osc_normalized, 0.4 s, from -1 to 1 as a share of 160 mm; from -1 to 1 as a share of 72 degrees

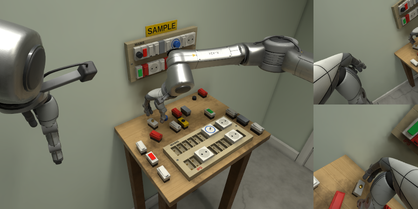R 684 12 65, -1 0 -100, 99 15 -1, 53, tips 13 17 134, 25 86 135, 7 87 135, -11 43 71. L 502 364 315, 0 0 -100, -100 0 0, 104, tips 9 10 133, 25 -112 135, 6 -113 135, -11 -113 131. Base. Camera 140 355 605, 67 -43 -60, -56 -83 -2

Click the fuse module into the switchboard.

[0.087, 0.013, -0.032, -0.004, 0.004, 0.006, -0.13, 0.000, 0.000, 0.000, 0.000, 0.000, 0.000, 0.000, 0.000, 0.000, 0.000, 0.000, 0.000, 0.000, 0.000, 0.000, 0.000, 0.000, 0.000, -1.00, 0.000, 0.000, 0.000, 0.000, 0.000, 0.000, 0.000, 0.000, 0.000, 0.000, 0.000, 0.000, 0.000, 0.000, 0.000]
